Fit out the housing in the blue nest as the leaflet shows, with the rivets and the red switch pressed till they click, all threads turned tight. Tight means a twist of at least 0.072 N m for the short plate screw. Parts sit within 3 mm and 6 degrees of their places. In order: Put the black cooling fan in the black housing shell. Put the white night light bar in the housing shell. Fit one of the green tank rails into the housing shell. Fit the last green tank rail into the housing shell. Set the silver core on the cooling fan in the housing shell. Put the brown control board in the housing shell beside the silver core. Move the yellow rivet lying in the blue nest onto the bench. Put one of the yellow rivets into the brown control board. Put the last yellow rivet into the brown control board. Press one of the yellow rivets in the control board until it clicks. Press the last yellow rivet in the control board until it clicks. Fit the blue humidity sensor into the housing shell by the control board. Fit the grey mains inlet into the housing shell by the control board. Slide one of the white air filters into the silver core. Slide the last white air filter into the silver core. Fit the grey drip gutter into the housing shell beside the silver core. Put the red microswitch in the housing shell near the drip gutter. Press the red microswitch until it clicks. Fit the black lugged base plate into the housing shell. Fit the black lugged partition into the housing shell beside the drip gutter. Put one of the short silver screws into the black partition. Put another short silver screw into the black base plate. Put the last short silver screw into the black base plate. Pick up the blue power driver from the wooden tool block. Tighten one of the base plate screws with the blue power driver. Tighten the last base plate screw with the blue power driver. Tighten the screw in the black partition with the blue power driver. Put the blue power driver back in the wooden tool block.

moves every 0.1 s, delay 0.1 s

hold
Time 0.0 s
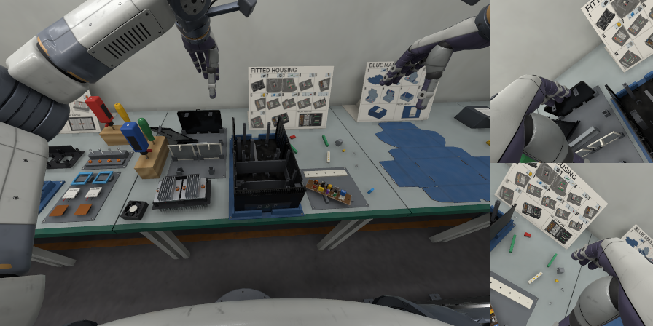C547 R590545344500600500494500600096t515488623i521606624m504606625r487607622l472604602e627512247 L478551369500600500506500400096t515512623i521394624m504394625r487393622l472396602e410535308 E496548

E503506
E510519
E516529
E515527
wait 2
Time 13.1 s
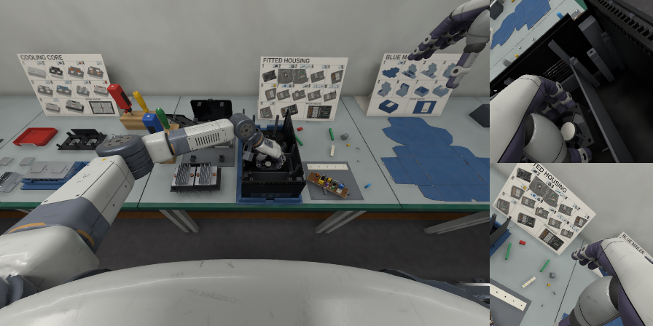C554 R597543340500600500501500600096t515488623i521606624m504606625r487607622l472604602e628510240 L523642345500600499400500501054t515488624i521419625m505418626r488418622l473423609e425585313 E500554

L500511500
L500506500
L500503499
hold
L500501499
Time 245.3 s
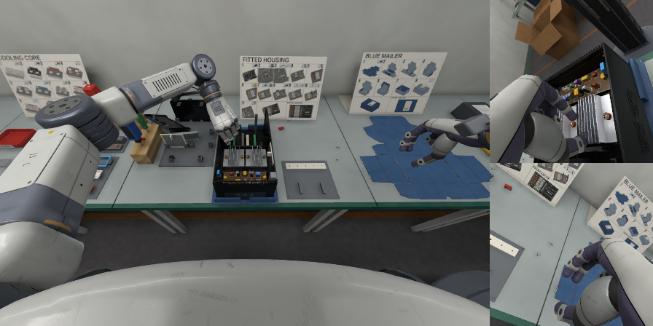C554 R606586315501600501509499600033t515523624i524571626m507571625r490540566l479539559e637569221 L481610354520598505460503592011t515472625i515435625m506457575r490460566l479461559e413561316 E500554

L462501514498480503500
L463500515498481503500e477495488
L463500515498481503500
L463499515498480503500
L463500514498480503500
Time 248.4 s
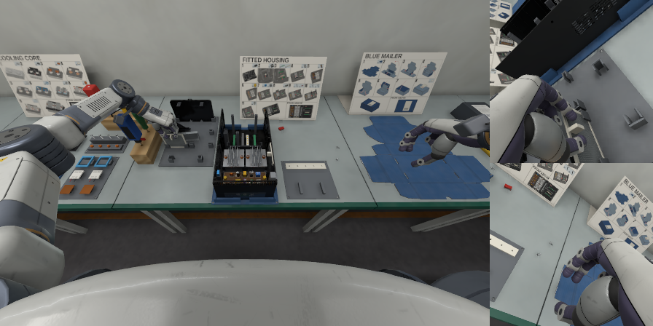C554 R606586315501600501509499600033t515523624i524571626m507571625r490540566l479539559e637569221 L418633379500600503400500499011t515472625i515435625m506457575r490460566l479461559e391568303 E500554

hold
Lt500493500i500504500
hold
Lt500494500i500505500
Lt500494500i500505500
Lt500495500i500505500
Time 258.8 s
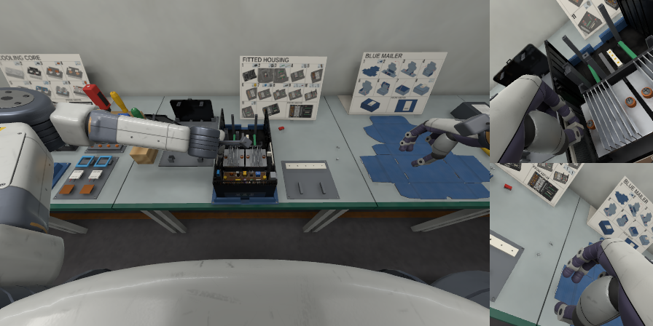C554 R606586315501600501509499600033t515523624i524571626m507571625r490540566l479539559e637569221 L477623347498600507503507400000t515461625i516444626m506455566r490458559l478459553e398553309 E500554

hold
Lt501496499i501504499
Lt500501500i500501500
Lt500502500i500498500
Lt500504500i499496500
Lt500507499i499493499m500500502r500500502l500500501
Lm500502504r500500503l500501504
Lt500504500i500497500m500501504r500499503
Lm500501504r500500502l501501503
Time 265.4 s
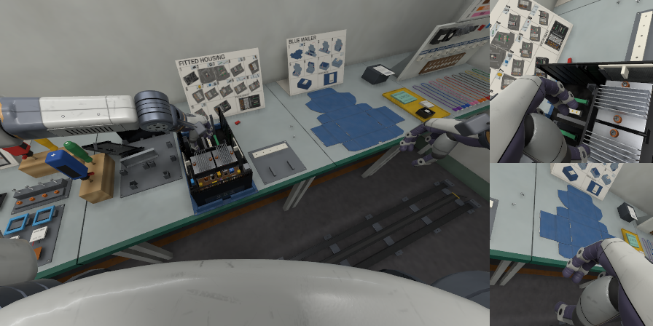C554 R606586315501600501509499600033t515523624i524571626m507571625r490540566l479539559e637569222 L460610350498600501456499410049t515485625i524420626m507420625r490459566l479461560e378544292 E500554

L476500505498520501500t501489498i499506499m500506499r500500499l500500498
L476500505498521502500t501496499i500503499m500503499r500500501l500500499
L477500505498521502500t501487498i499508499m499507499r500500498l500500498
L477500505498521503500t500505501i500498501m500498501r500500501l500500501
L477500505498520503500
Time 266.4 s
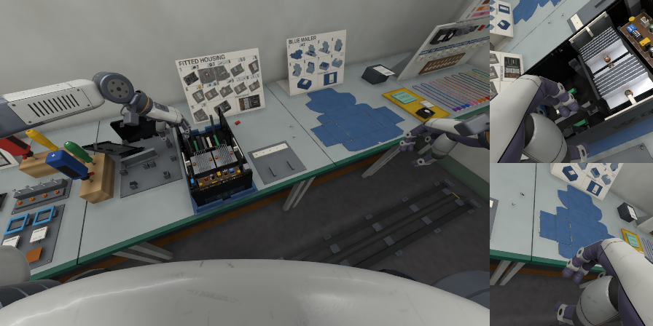C554 R606586315501600501509499600033t515523624i524571626m507571625r490540566l479539559e637569221 L438610355489599497411489456044t515482624i523423626m506424625r490460566l478461559e372546283 E500554

L477500505499521503500e504500506
L477501505499520503500
L477500505500520504500
L477501504500520504500
L477500504500520504500
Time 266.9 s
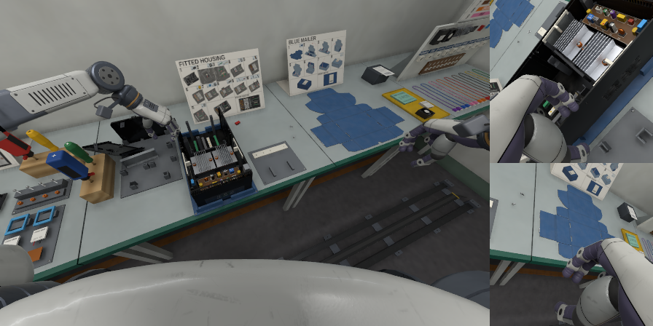C554 R606586315501600501509499600033t515523624i524571626m507571625r490540566l479539559e637569221 L425611357483599501402483493044t515483624i523423626m506424625r490460566l478461559e373548286 E500554

L476500504500520503500
L476500504500520503500
L477500504500520503500
L477500503501520504500e506497508
L476500503501520504500
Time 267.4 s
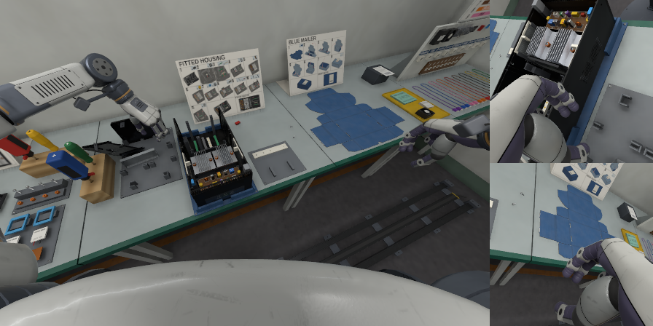C554 R606586315501600501509499600033t515523624i524571626m507571625r490540566l479539559e637569221 L413611359480598508406479526044t515483624i523423626m506424625r490460566l478461559e376549290 E500554

L476500504501520504500
L476500504501520503500
L476501504502520503500
L476500503502520503500
L477500503502520503500
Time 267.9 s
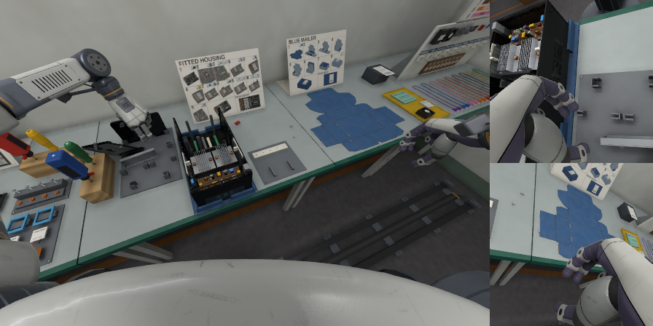C554 R606586315501600501509499600033t515523624i524571626m507571625r490540566l479539559e637569221 L402610361479596517420473553044t515483624i523423626m506424625r490460566l478461559e378548292 E500554

L476500504502520503500
L476501504502520503500e503496503
L476504504502520503500
L478513503502518503500
L482525502502514502500
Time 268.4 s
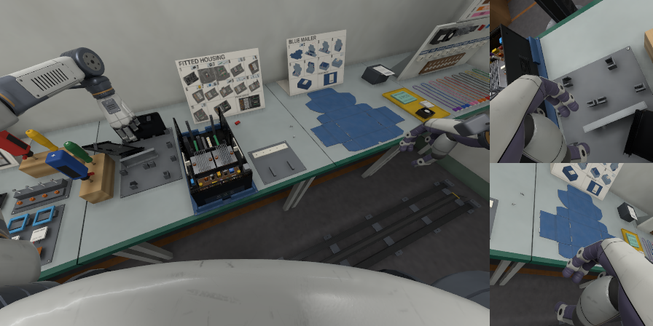C554 R606586315501600501509499600033t515523624i524571626m507571625r490540566l479539559e637569221 L389611364483595528447467578044t515483624i523423626m506424625r490460566l478461559e379547293 E500554

L489529501501508501500
L496527501
L500516501500501501500
L501507500
hold
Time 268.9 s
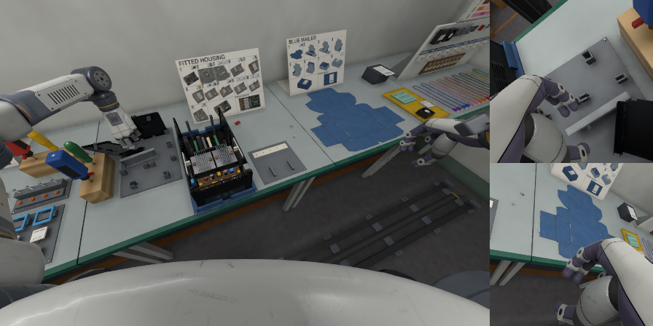C554 R606586315501600501509499600033t515523624i524571626m507571625r490540566l479539559e637569221 L385622364484594531456466583044t515483624i523423626m506424625r490460566l478461559e380553294 E500554

hold
hold
hold
L498512499
L495525497
L493536496500499500500e501514500
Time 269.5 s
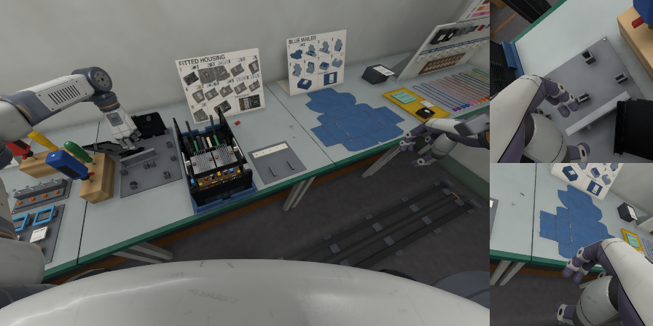C554 R606586315501600501509499600033t515523624i524571626m507571625r490540566l479539559e637569221 L385623364484594531456465583044t515483624i523423626m506424625r490460566l478461559e380553294 E500554

L494536497e503512503
L496531498
L498523498
L499518499
L500515499
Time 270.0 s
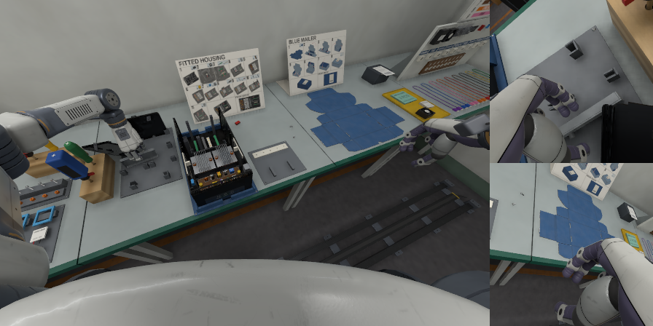C554 R606586315501600501509499600033t515523624i524571626m507571625r490540566l479539559e637569221 L383639363484594530455466582044t515483624i523423626m506424625r490460566l478461559e381559295 E500554

L500510500
hold
hold
hold
Lt500495500i500506500m500505500
hold
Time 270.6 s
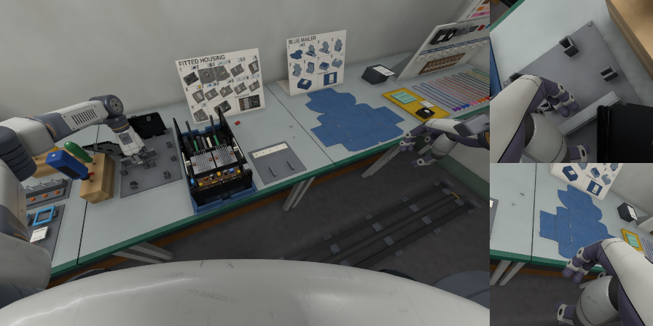C554 R606586315501600501509499600033t515523624i524571626m507571625r490540566l479539559e637569221 L383644363484594531455465582044t515482624i523424626m506424625r490460566l478461559e382562296 E500554

Lt500495500i500507500m500505500
Lt500496500i500507500m500505500
Lt500496500i500507500m500505500
Lt500496500i500507499m500505500
Lt500496500i500507499m500505500
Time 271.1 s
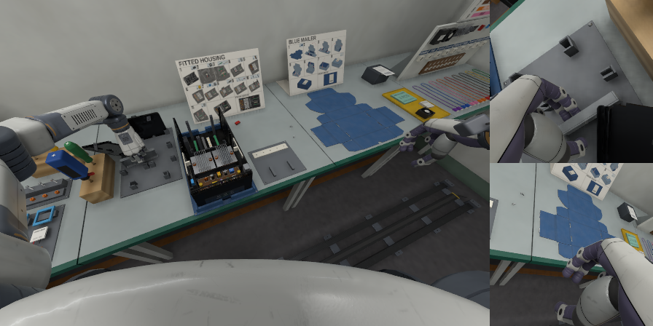C554 R606586315501600501509499600033t515523624i524571626m507571625r490540566l479539559e637569221 L383644363484594531455465582026t515475624i523435626m506433625r490460566l478461559e382562296 E500554

Lt500496500i500506500m500505500
Lt500495500m500505500
Lt500495500i500505500m500505500
Lt500495500i500506500m500505500
Lt500495500i500506500m500505500
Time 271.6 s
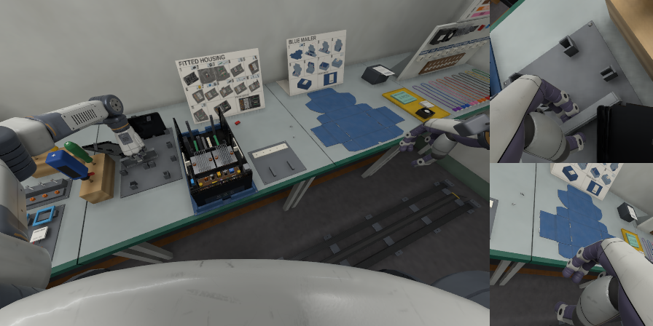C554 R606586315501600501509499600033t515523624i524571626m507571625r490540566l479539559e637569221 L383644363484594531455465582013t515469624i523443626m506440625r490460566l478461559e382562296 E500554

Lt500495500i500505500m500505500
Lt500499500i500502500m500506500
Lt500498500i500503499m500501500
Lt501493498i499506498m500501499r500500499
Lt502486496m500502498r500500497l501500498
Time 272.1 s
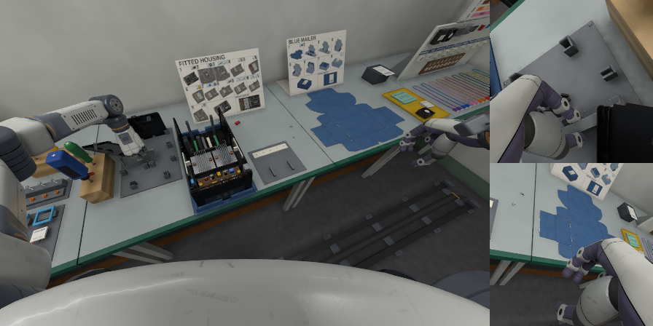C554 R606586315501600501509499600033t515523624i524571626m507571625r490540566l479539559e637569221 L383644363484594531455465582005t514468625i524450626m506446626r490460566l478461559e382562296 E500554

Lt503483494i499503498m500504497
L502499499r500500497l501499497
L505498498t502486495i499504498m499504498r500500497
L509497498m499503499r500500497l501500498
L513497498t503486496r500500497l500500498
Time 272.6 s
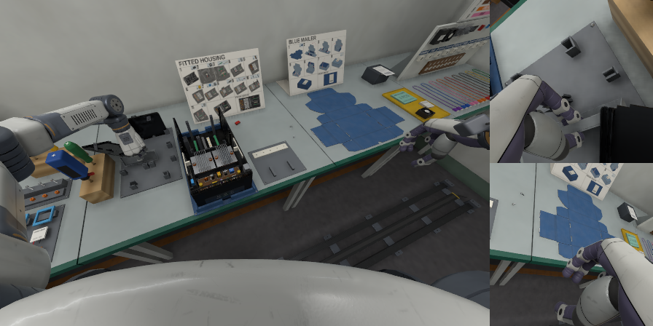C554 R606586315501600501509499600033t515523624i524571626m507571625r490540566l479539559e637569221 L384643362484594531455465582003t514467624i524450626m506447624r490460562l479460556e382561295 E500554

L516495498
L519492499t504485496m500502499r500499497l500500498
L518484500
L515474501r500499498l500499498e498486499
L509469501e497484498
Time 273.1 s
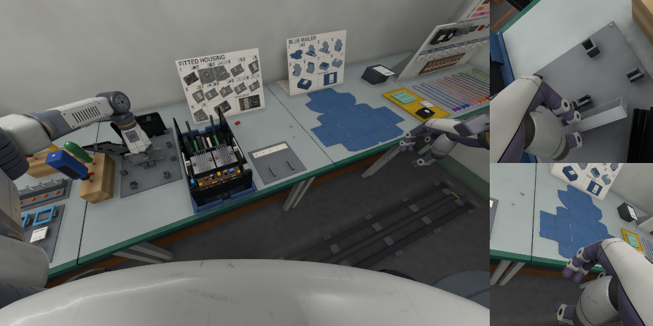C554 R606586315501600501509499600033t515523624i524571626m507571625r490540566l479539559e637569221 L392638362484594531455465582003t514467625i524450625m506447624r490459558l479460553e381559295 E500554

L505471500r500499498e497486498
L502480499
L501490500r499499499l500499499
hold
hold
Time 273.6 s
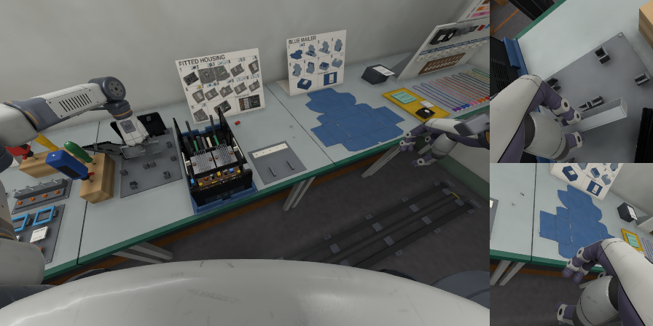C554 R606586316501600501509499600033t515523624i524571626m507571625r490540566l479539559e637569222 L394628362484594531455465582003t514467625i524450625m506447624r490458556l478459552e379554294 E500554

hold
L500488500
L500475500
L500460500
L503453499t505485495r500499500e497481495
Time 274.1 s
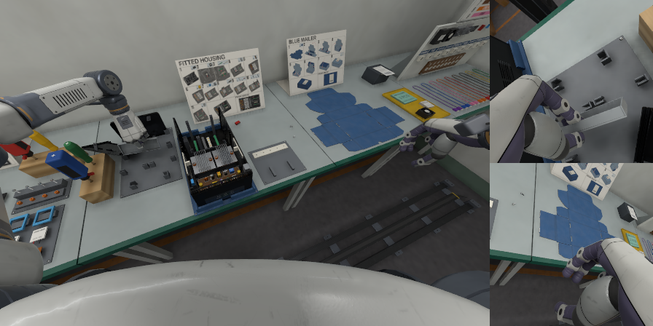C554 R606586315501600501509499600033t515523624i524571626m507571625r490540566l479539559e637569221 L394622362484594531455465582003t514467625i524450625m506447624r490458556l478458551e379552293 E500554

L514452500502500499500e498479496
L527457500503499499500
L542473499505498499500
L551487500506498500500
L556498500507498499500e506496506
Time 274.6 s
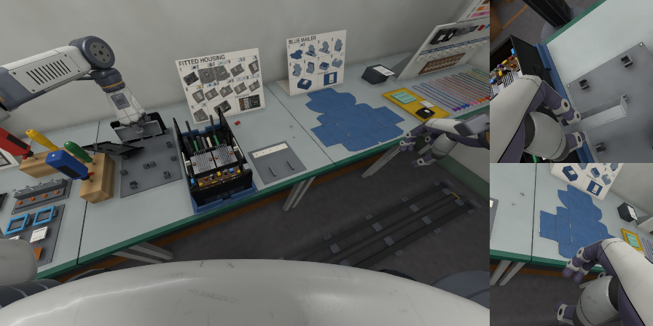C554 R606586315501600501509499600033t515523624i524571626m507571625r490540566l479539559e637569222 L406602362484592536453461580003t515467625i524450625m506447624r490457556l478458551e378544292 E500554

L557500500507498499500e509494509
L557500499507498499500t504484495m500501500
L558500499507499499500
L557501499507499499500
L556500500508498499500e518496516
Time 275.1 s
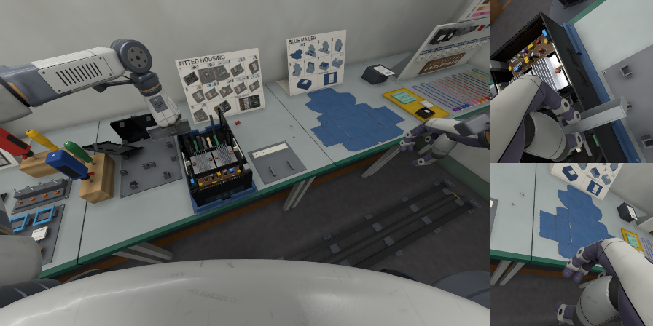C554 R606586316501600501509499600033t515523624i524571626m507571625r490540566l479539559e637569222 L435602362484587546451452573003t515467625i524450625m507447625r490457556l478458551e383542297 E500554

L557501500508498499500e522494518
L554503499507499499500e523496518
L543516499505499499500e520504516
L529529499504499499500e514511512
L513534500e506514506
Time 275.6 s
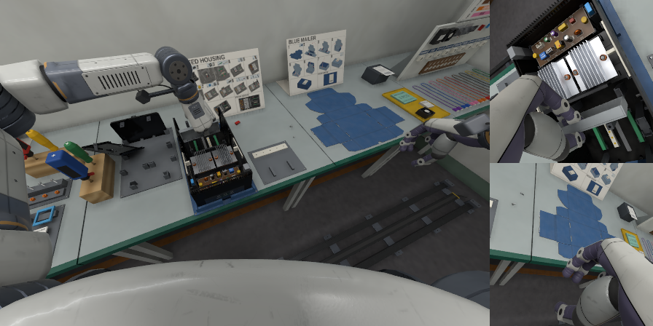C554 R606586316501600501509499600033t515523624i524571626m507571625r490540566l479539559e637569222 L460606362483582555448445566003t515467625i524450625m507447625r490457556l478458551e393541306 E500554

L504528500
L500515500
hold
L500500500
hold
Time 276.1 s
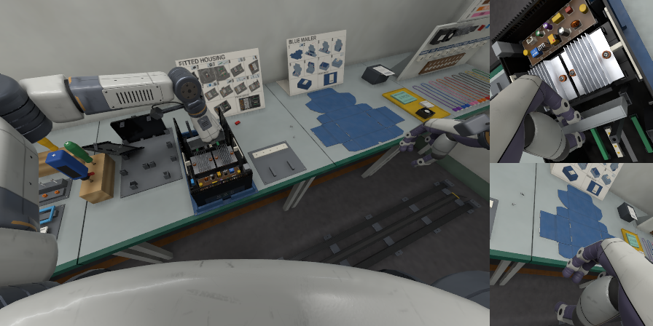C554 R606586315501600501509499600033t515523624i524571626m507571625r490540566l479539559e637569221 L462615362483581556448444565003t515467625i524450625m507447625r490457556l478458551e396546308 E500554

hold
hold
hold
L499499500
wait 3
L501503500501501499500
L502505499
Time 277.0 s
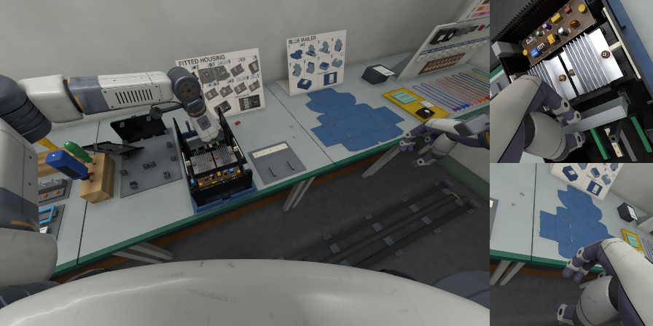C554 R606586315501600501509499600033t515523624i524571626m507571625r490540566l479539559e637569221 L462615362483581556448444565003t515467625i524450625m507447625r490457556l478458551e396546307 E500554

L501507499500501499500
L500507500
L500508500
L500507500
L499505499
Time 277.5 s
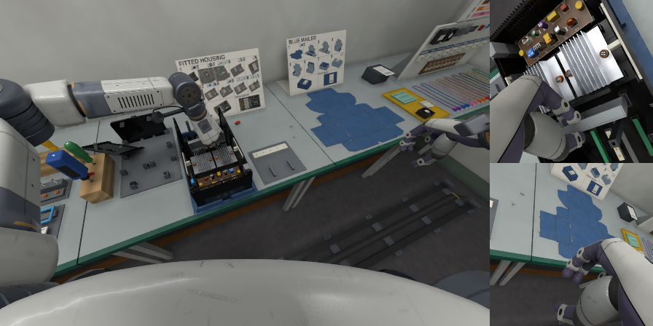C554 R606586315501600501509499600033t515523624i524571626m507571625r490540566l479539559e637569221 L462618362485581557448445565003t515467625i524450625m507447625r490457556l478458551e395548307 E500554

L498502499
L497500499
L498500499
L499501499500500501500
L501503500499500503500
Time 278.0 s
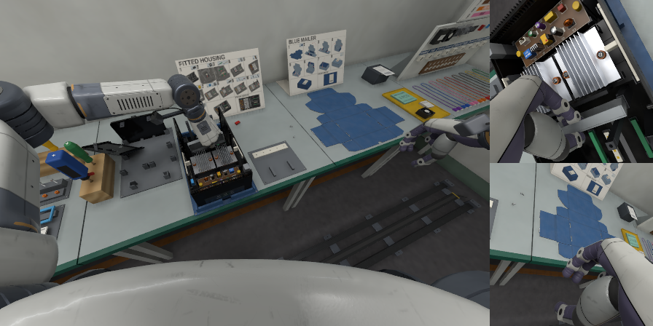C554 R606586315501600501509499600033t515523624i524571626m507571625r490540566l479539559e637569221 L461619362485581557448445565003t515467625i524450625m507447625r490457556l478458551e395549307 E500554

L502504501498500504500
L502504501498500504500
L501504500499500503500
L500504500
L500503500
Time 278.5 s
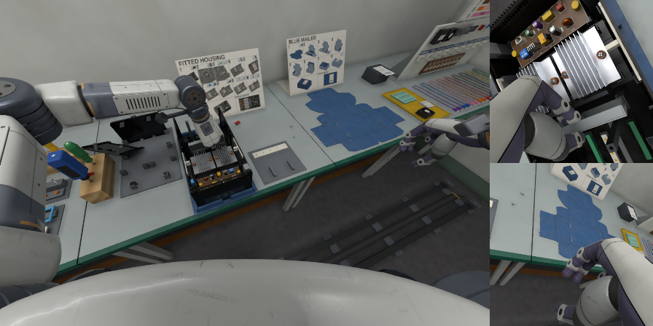C554 R606586315501600501509499600033t515523624i524571626m507571625r490540566l479539559e637569221 L462621362481581555451443566003t515467625i524450626m507447625r490457556l478458551e398549309 E500554

L500503500
hold
hold
hold
L500501500497502500500t505484495i498505498
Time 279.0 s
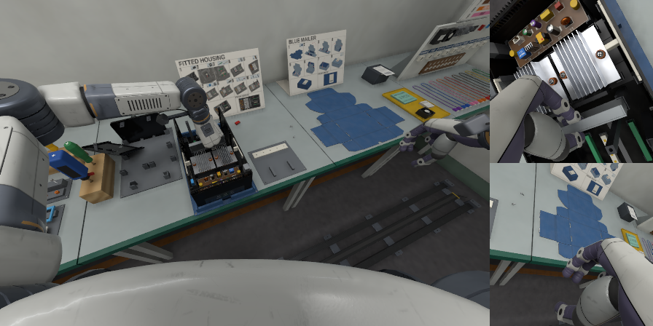C554 R606586315501600501509499600033t515523624i524571626m507571625r490540566l479539559e637569221 L462622362480581555451443566003t515467625i524450625m507447625r490457556l478458551e398549309 E500554

L500502501494504500500
L500503501492505500500
L500503501492505500500m499503498
L500503501492505500500
L500503501492505500500e511501506
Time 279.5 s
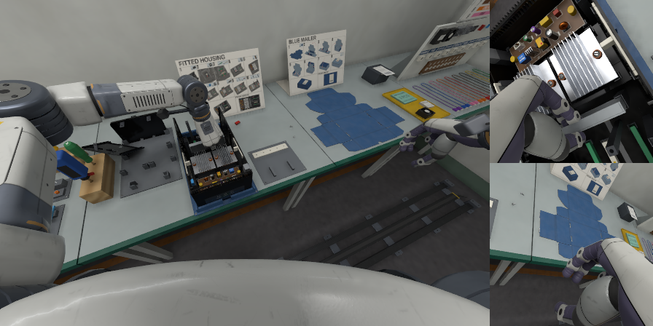C554 R606586315501600501509499600033t515523624i524571626m507571625r490540566l479539559e637569221 L462623362484587548456451575002t515467625i524450626m506449623r490457556l478458551e401551311 E500554

L500502501492504500500
L500502501492504501500i499505498m500499501
L500503500492504501500
L500503500493504500500
L499503500496503500500
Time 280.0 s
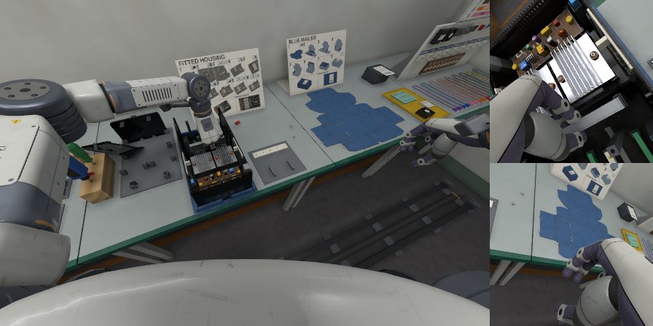C554 R606586315501600501509499600033t515523624i524571626m507571625r490540566l479539559e637569221 L462624362486592537462461584001t517467625i524449626m505452622r490457556l478458551e406552313 E500554

Lt501484495
hold
hold
L499500501498501500500t501492498i499503499m500498501
L499498503496502500500t501500500i500499500m500499500
L499496502t500502500i500498501m500498500
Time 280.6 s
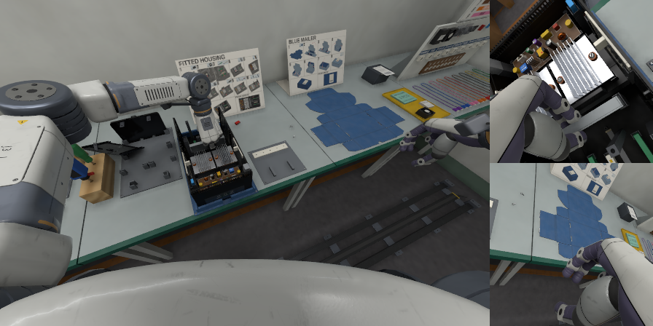C554 R606586315501600501509499600033t515523624i524571626m507571625r490540566l479539559e637569222 L462624362488594533464465586002t517467625i524449626m505452622r490457556l478458551e407552314 E500554

L499494501t500501500i500499500m500499500
L499491500t500502500i500498500m500498500
L500491499t500504500i500496500m500496500
L501491500t499510500i500484500m500487502r500502503l501502502
L501491500t499503499i501487497m501490502r500503504l501502503
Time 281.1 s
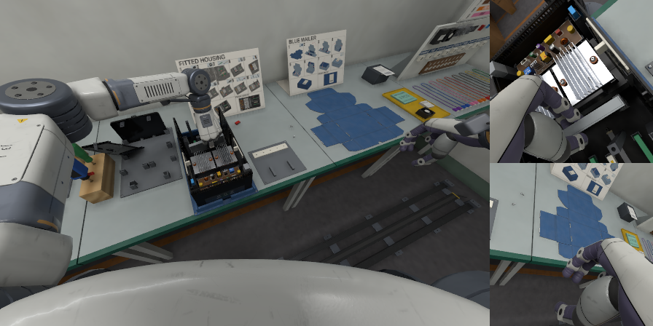C554 R606586315501600501509499600033t515523624i524571626m507571625r490540566l479539559e637569222 L462622362488594532465466587010t517472625i524445627m505447623r490457556l478458551e408552314 E500554

L501491499t499505499i499484496m501484502r500502507l501502505
L500492499t499500500i499493499m501491501
L499492500i499497501r500501503
L499493500t499499500i500501501r500500502l500500502
L500493500r500500502
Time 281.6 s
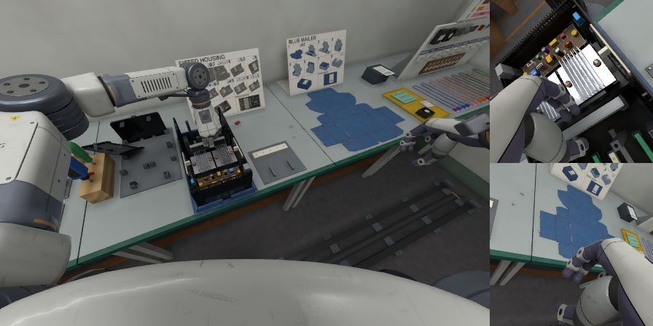C554 R606586315501600501509499600033t515523624i524571626m507571625r490540566l479539559e637569222 L462617362488594532465466587031t516476625i523429625m507431625r490460563l479461557e407550314 E500554

L501492500i500501500r500500502l500500502
L500492500l500500502
L500492500r500500501e501491500
L500490500e501490500
L500487500e501491500
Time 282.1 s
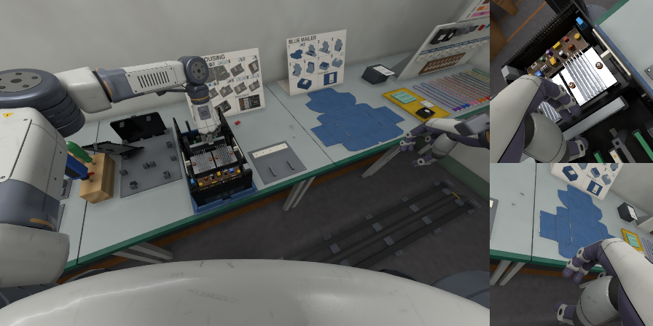C554 R606586315501600501509499600033t515523624i524571626m507571625r490540566l479539559e637569221 L462613362488594532465466587030t515476624i523431625m507431625r490460566l478461559e407548314 E500554

L500485500e499494499
L500485500
L500489500
hold
hold
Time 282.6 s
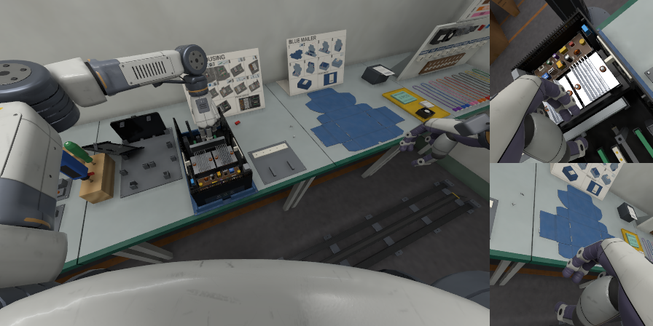C554 R606586315501600501509499600033t515523624i524571626m507571625r490540566l479539559e637569222 L462607362488594532465466587030t515476624i523431625m507431625r490460566l478461560e407544314 E500554

hold
B500499503
B501497511
B503493523
B505489535
B506485547
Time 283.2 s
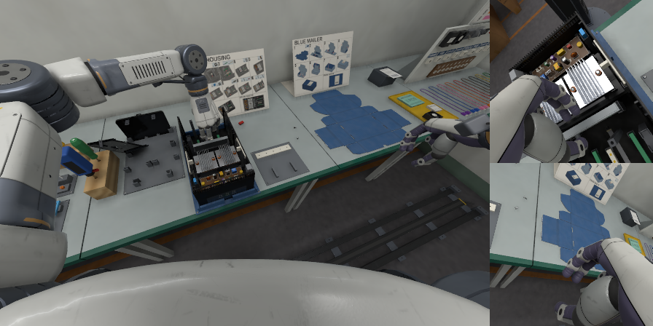C554 R606586316501600501509499600033t515523624i524571626m507571625r490540566l479539559e637569220 L462607362488594532465466587030t515476624i523431625m507431625r490460566l478461560e408544315 E500554

B506482556
B506479565
B506477572
B505474578
B504473580
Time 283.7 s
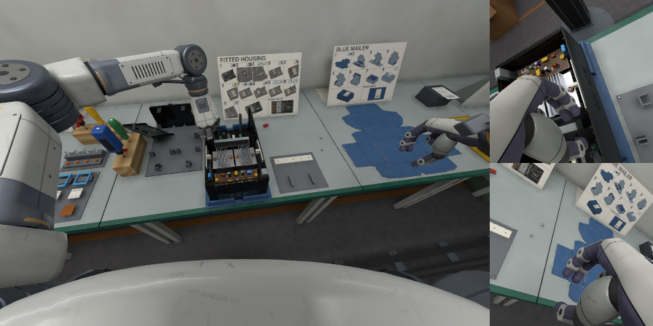C554 R606586316501600500509500600033t515523624i524571626m507571625r490540566l479539559e636569218 L462607362488594532465466587030t515476624i523431625m507431625r490460566l478461560e408544316 E500554

B503472583
B501472583
B499472581
B498474576
B497477568
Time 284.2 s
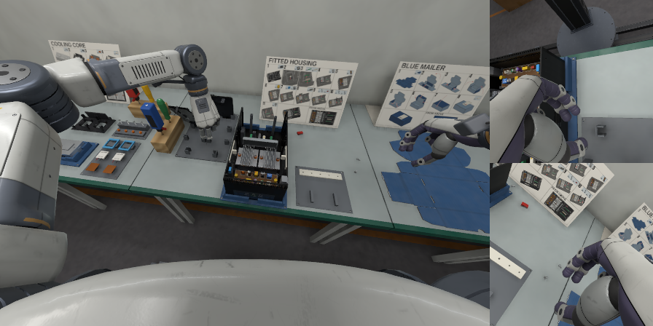C554 R606586315501600500509500600033t515523624i524571626m507571625r490540566l479539559e636569218 L462607362488594532465466587030t515476624i523431625m507431625r490460566l478461560e408544316 E500554

B496481561
B495484552
B496488541
B497491530
B498495517
